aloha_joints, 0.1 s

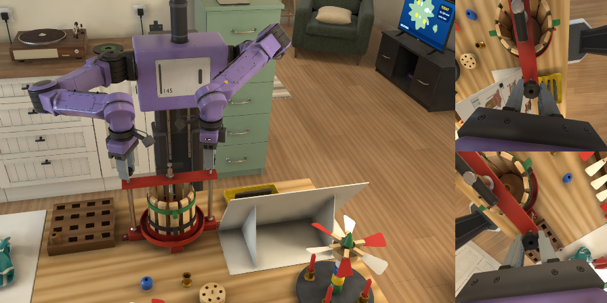R joints 88 50 103 97 -44 -127 -150, 523 -233 270, -1 0 -100, 88 -47 0, 30. L joints 126 8 54 80 -22 -86 149, 525 16 277, -1 0 -100, -94 33 1, 30. Torso joints 796. Base. Camera 1557 -207 1019, -80 22 -56, 24 97 3
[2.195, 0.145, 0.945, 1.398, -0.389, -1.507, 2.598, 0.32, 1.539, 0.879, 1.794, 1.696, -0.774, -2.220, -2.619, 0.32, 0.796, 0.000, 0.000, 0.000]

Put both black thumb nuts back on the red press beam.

[2.189, 0.145, 0.938, 1.408, -0.405, -1.484, 2.612, 0.00, 1.538, 0.880, 1.794, 1.698, -0.775, -2.219, -2.617, 0.22, 0.797, 0.000, 0.000, 0.000]
